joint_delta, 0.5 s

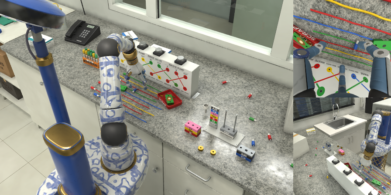R joints -43 35 -14 90 -3 52 -39, 516 251 968, 14 -12 -98, 30 95 -7, 90, tips 0 -54 147, 46 27 147, -45 27 147. Torso joints 554. Base. Camera -529 -692 2036, 58 50 -64, 62 -78 -5

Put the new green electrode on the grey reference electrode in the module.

R515571616381532564255499t500500500i500500500m500500500 B500500500
